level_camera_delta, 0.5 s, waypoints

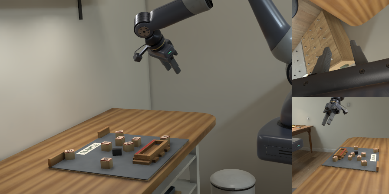R 89 201 1490, 43 75 49, -59 -17 78, 43. Camera 485, -1 20 98, 100 5 0

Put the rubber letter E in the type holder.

R357514438467511554500
